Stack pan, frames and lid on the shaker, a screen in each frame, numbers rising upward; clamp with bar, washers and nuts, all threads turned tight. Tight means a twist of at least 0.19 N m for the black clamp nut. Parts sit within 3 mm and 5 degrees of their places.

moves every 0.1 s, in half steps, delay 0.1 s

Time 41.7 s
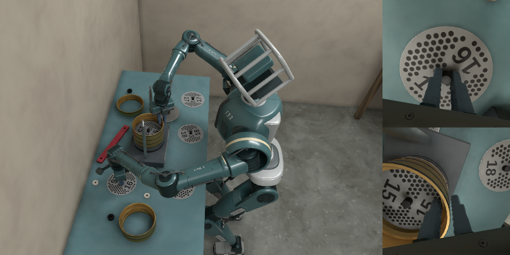C547 R476797535500600500589500545017e506723602 L433834471501600500471500596015e489761425

R500478500 L498478502
R503468506500500500506 L494454513
R508468515 L486432528
R517476538 L480418543e483454539
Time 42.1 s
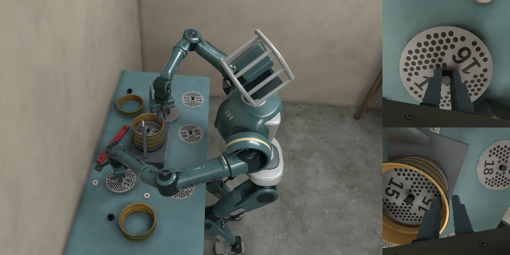C547 R477792537500600500589500545023e508721603 L432825474501600500471500596015e488757426

R529488565 L477410552
R534498584e564506572 L481406557
R531506597e572514573 L488406560
R516516601e572524567 L495410565
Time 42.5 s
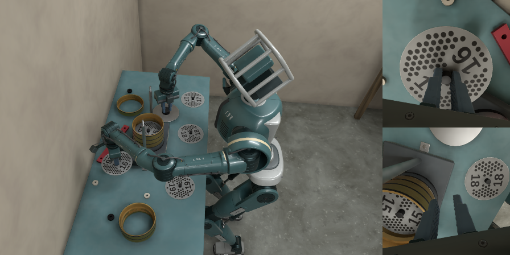C547 R483791553500600500589500545023e521723617 L428805486501600500471500596015e485747437

R495526598e557530551 L504416572
R470534589e537528531 L513424579
R450538581 L524436586500500502500
R436540577 L540452587
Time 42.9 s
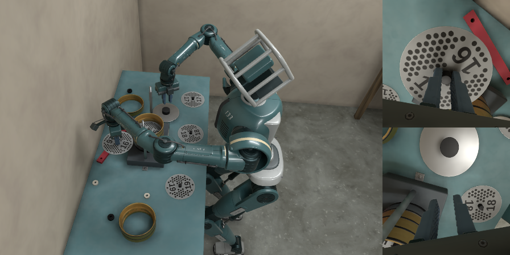C547 R479796570500600499589500545023e529727625 L429791500501600500471500596015e485741448

R431538574 L554466588
R429538572 L570482581
R427538570 L580496572
R424540567 L587508561e501498504
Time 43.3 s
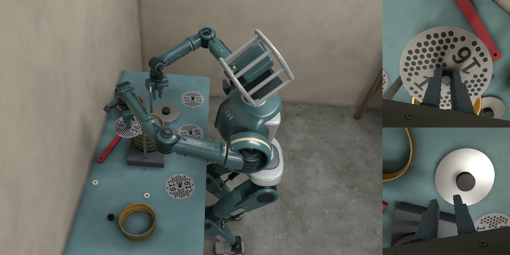C547 R463806588501600500589499545023e526733624 L444785520499600500471500596015e486737457

R424542565 L589518548
R427548558 L573526534
R432552552e451526464 L549530520
R446550536 L526524511
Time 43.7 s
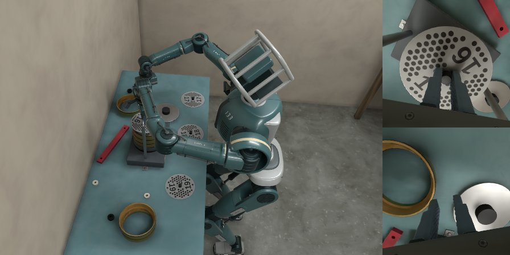C547 R448816601501600500589499545023e517739618 L459789527500600500471500596015e486739457

R466544519
R485532506 L502502502
hold
hold
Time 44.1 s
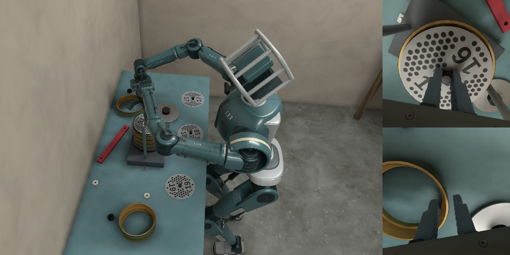C547 R443823604500600500589500545023e513743615 L461791528500600500471500596015e486740457

hold
hold
R500514500500500500493 L498516500
R498528500 L496530501
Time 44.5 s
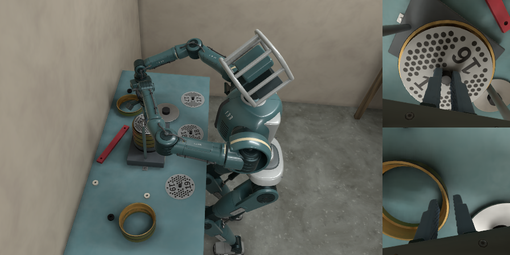C547 R443823604500600500589500545020e513743615 L461792528500600500471500596015e486740457

R498532498500500498500 L496534499
R500524498 L498528498
R500516500 L500520500
R500510500 L500512500
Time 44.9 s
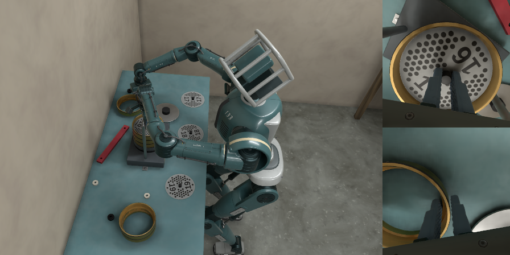C547 R443829604501600500589499545016e512745613 L460798528500600500471500596015e485743457

R500506500 L500506500
R500504500
hold
hold
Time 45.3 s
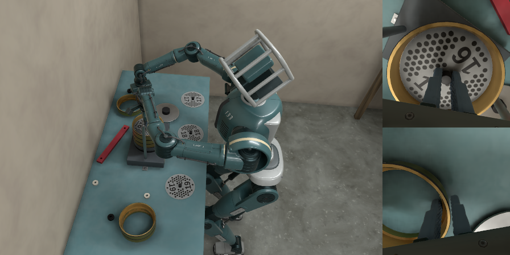C547 R443830604501600500589499545016e512746613 L460799528500600500471500596015e485744457

R500500500500500500484 L500502500500500500512
hold
hold
hold
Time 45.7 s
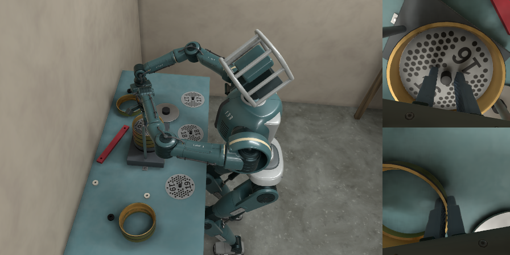C547 R443830604501600500589499545005e512746613 L460799528500600500471500596027e485744457

R500496500 L500496500
R500486498 L500484500
R497470490 L502468500500500500497
R490450469 L507462493500498500500
R483436448 L518462483500496500500
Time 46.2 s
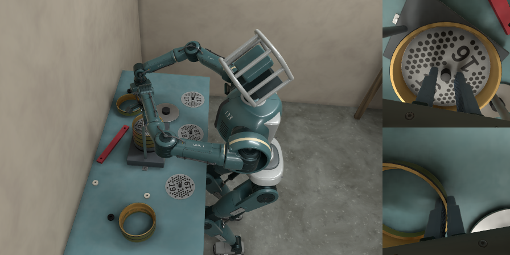C547 R443827603502600501589498545005e512745613 L460796528500600500471500596024e485743457

R478430430 L537468463500494500500
R479428420 L557476444500490500500e496482428
R483426416498500502500 L567484426500488500500
R488426415e482462472 L569490416500488498500
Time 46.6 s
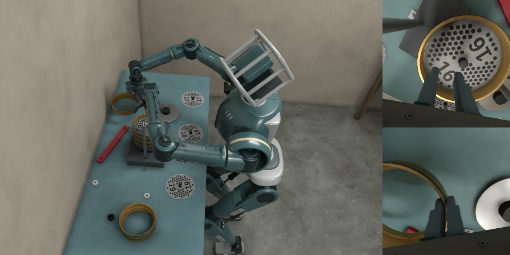C547 R439814590501600501589499545005e508739609 L467789521500600500467500594024e485739447

R492428414e482460468 L562498405500488498500
R496430412e483460466 L551504396500488498500
R498432411 L532512391500488498500
R500434409 L515518389500486498500
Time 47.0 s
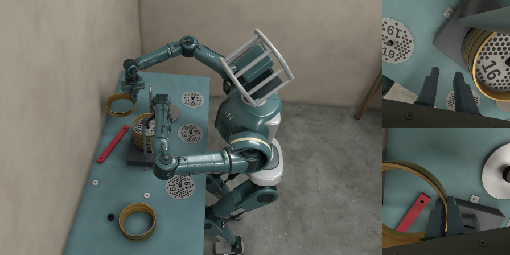C547 R437797569501600500589499545005e503729600 L481788499500600500458500591024e489740420

R500438407 L497526389498486498500
R501444405 L485528391498488498500
R512454412 L477530392500488500500
R530466421 L473530393500488500500
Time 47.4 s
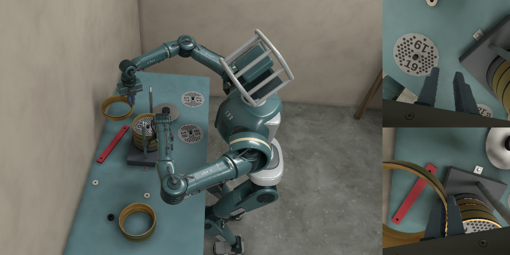C547 R437786552501600500589499545005e500725592 L481793478501600500450500587024e496743404

R556478438e508472499 L479528392498488500500
R580490453e521472523 L485524391498488500500
R597498473e530476540 L493522390500488500500
R607504484e532482546 L495520390500488500500
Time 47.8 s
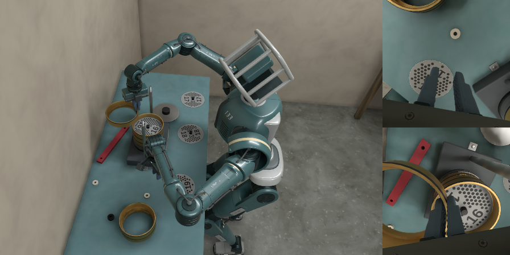C547 R448781538501600500589499545005e501719591 L476799455501600500443500582024e510746388

R604510492e530486542 L495522390498486500500
R594516497 L493524390498486500500
R569520501 L491528390500488500500
R542522500 L489532392500488500500
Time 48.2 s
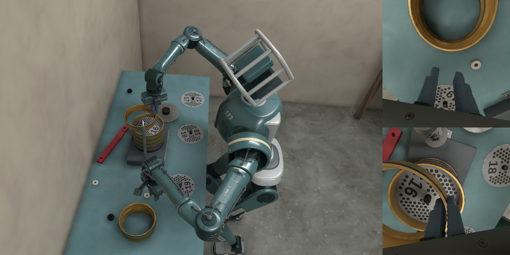C547 R472784535501600500589499545005e508716601 L474804429500600500434500575024e530747375

R518514500 L488534399500488500500
R506506501 L490538409498490500500
L491536435498492500500
L495530462500494500500
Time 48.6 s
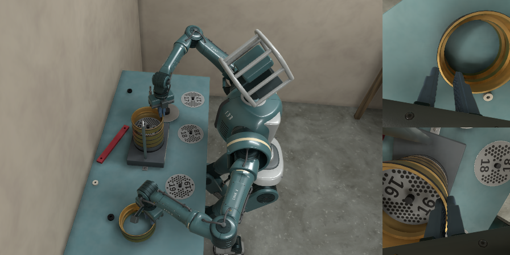C547 R476786535501600500589499545005e509717602 L472811410501600501429500571024e537747372

L498518484
L499506494
hold
hold
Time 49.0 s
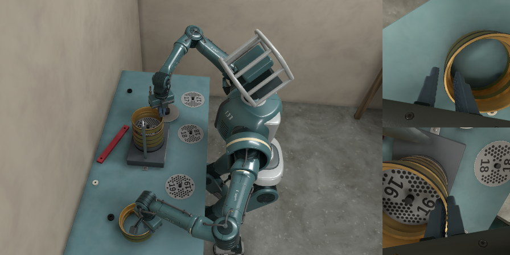C547 R476787536501600500589499545005e509717602 L472815405501600501427500569024e538748372

hold
hold
hold
L500500502
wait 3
R500504498499500504500 L500514500498500500493
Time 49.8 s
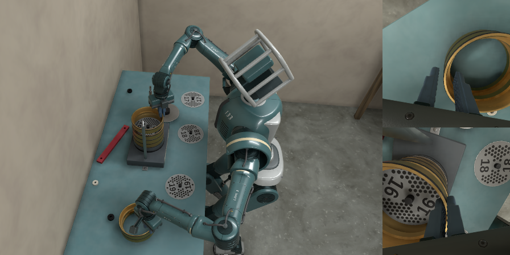C547 R476787536501600500589499545005e509717602 L472815405501600501427500569024e538748372

R500512498499500506500 L498526500
R500514498 L498530500
R500512500 L500526500
R500506500 L500518500
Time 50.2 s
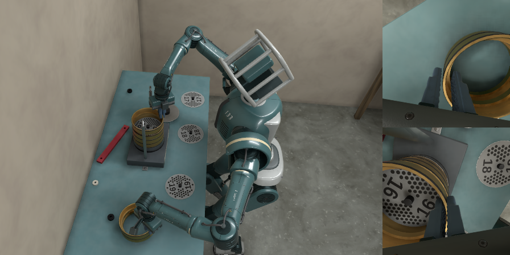C547 R476789535499600500589501545005e508718602 L471820405501600500427501569017e537749372

R500504500 L500510500
L500504500
L500502500
hold
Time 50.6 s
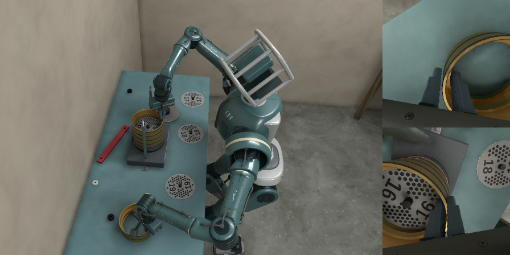C547 R476790535499600500589501545005e508718602 L471822405501600500427501569017e537750372

R500500498500500500512 L500500500500500500484
Le500490498
R500498500
hold
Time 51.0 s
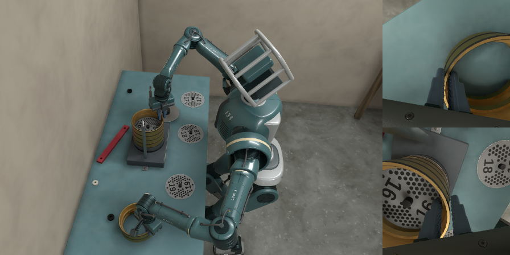C547 R476790535500600500589501545017e508719602 L471822405500600500427500569004e537749372

hold
hold
R500494500
R500480500
R503470506500498500515
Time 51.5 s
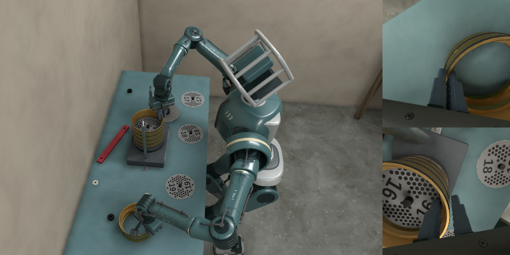C547 R476789535499600500589501545017e508718602 L471822405500600500427500569004e537749372

R508470517e516484512
R517478536500498500500e528488530
R528488559500498500500e543498551
R539500578500496500500
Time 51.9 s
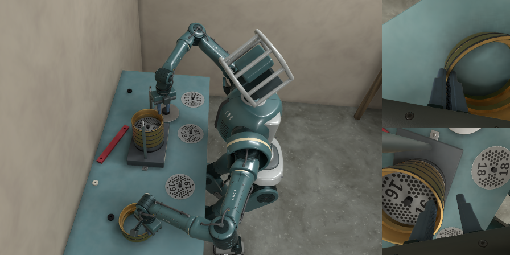C547 R478783540499600499589501546032e512716605 L471822405500600500427500569004e537748372

R544510589500494500500
R545520593 L500500500500500500500
R543528593502496498500
R540538589502494498500
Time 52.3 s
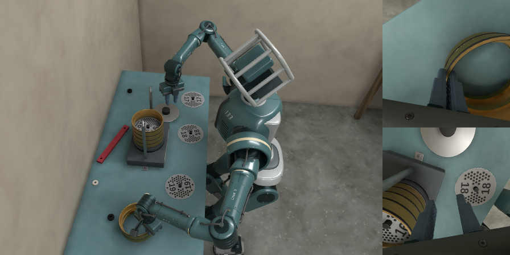C547 R488787562499600499587501550032e530723624 L471822405500600500427500569004e537748372

R540548583502494498500
R539556581502496500500
R537560580500496500500
R539558579500494500500
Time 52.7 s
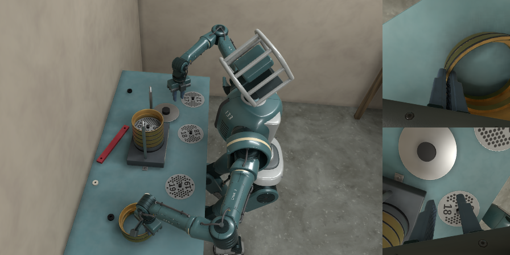C547 R496797577500600499585501553032e543732632 L471822405500600500427500569004e537748372

R539552581
R542550583502496498500
R542550585502494498500
R540550583
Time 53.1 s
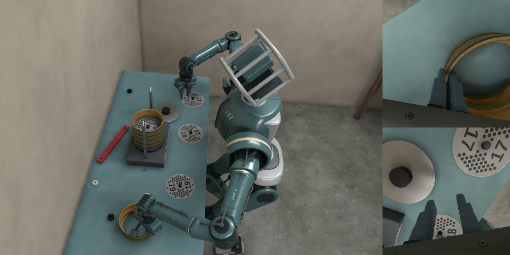C547 R504808595501600499583500556032e563743637 L471822405500600500427500569004e537748372

R540552583500496500500
R537554580500494500500e571532488
R534554572
R526548555502496500500
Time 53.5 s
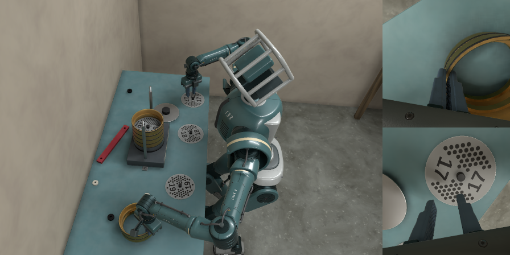C547 R512819612500600499581500559032e581750636 L471822405500600500427500569004e537748372

R519542534e514492498
R508528517e502486502
Re496496501
hold
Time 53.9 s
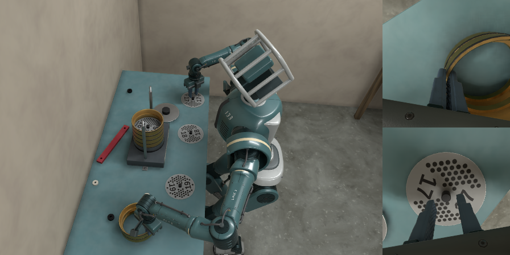C547 R516827619501600499580500560032e585750635 L471822405500600500427500569004e537749372

hold
R500500500
R500508500500500500494
R500522498
R500530498
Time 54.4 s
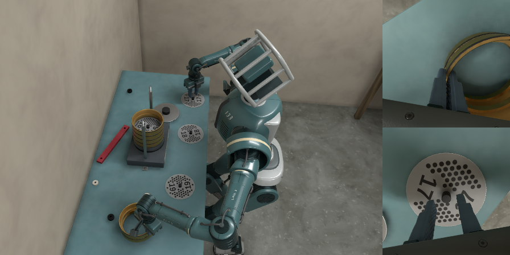C547 R516827618501600500580500560030e585750635 L471822405500600500427500569004e537748372

R502528500e486488504
R500520500500500502500e490488503
R500512500
R500506500
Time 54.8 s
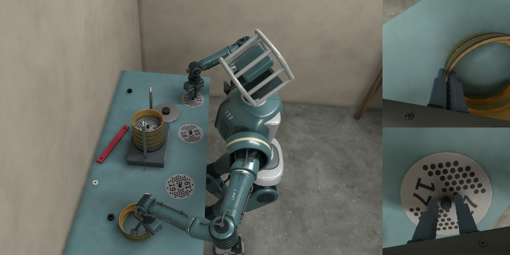C547 R516833618500600500580500560026e582748636 L471822405500600500427500569004e537748372

hold
hold
R500500500500500500474
hold
hold
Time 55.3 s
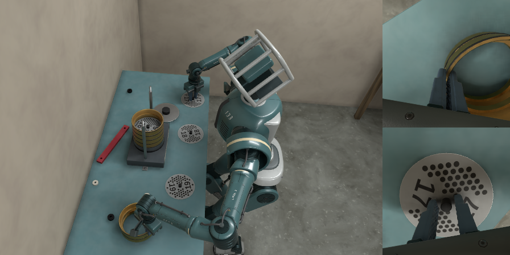C547 R516834618500600500580500560024e582748636 L471822405500600500427500569004e537748372

hold
R500498498
R499486496
R497472490
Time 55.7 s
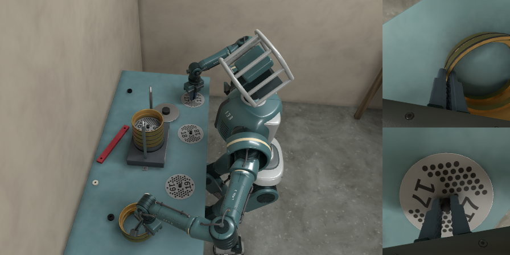C547 R516834618500600500580500560014e582748636 L471822405500600500427500569004e537748372

R490456473
R483444452
R477438433
R471436423
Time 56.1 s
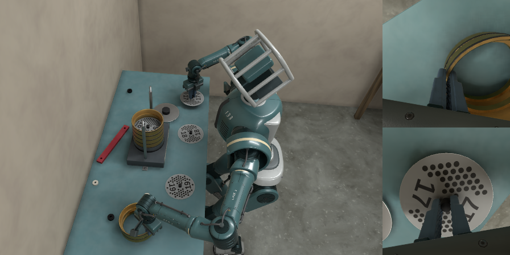C547 R513823611500600500580500560014e580748636 L471822405500600500427500569004e537748372

R469434419
R467434418
R465434418
R465436420
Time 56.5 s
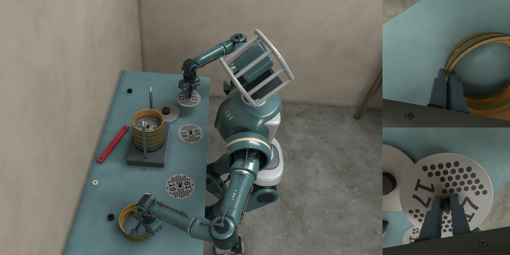C547 R507811596500600500580500560014e569746637 L471822405500600500427500569004e537748372

R467436420e409460486
R467436418
R468436415
R472440413
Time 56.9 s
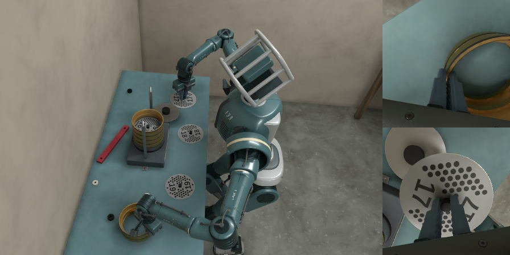C547 R499796576500600500580500560014e544735633 L471822405500600500427500569004e537749372

R476442410
R476446408
R467454408
R457462409e418458430
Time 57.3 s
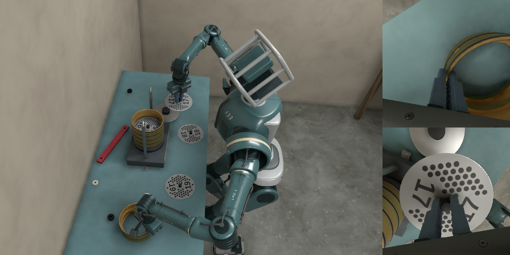C547 R495785559501600500580499560014e530728625 L471822405500600500427500569004e537749372

R442474415e423466426
R429484423e429478425
R418496430e436492426
R411502439498498500500e441500425
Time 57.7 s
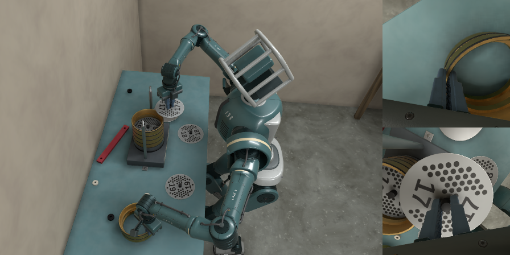C547 R481779539501600500580499560014e510721605 L471822405500600500427500569004e537748372

R410510450e450506430
R416518459
R438522472
R462524485
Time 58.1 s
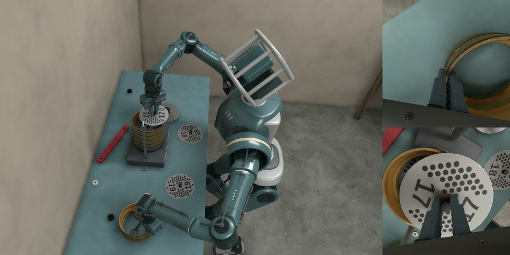C547 R465781529501600500580499560014e502722594 L471822405500600500427500569004e537748372

R481516496
hold
hold
R500500500
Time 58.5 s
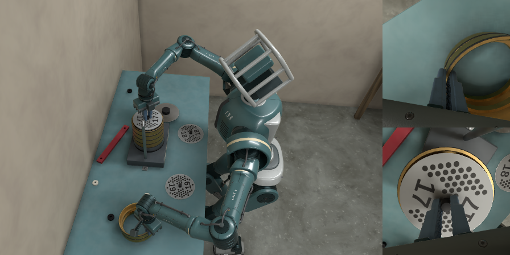C547 R460784527501600500580500561014e500724591 L471822405500600500427500569004e537748372

R500502500
R500516500
R498530502
R498534502
R500528500
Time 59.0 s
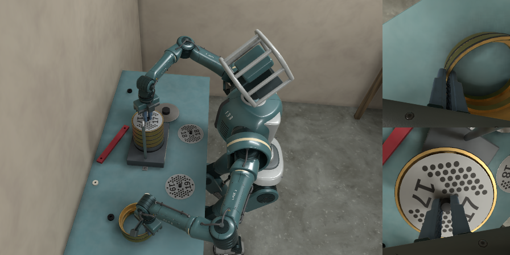C547 R459788527501600500580500561014e499726591 L471822405500600500427500569004e537748372

R500518500
R500512500
R500506500
R500504500500500500512
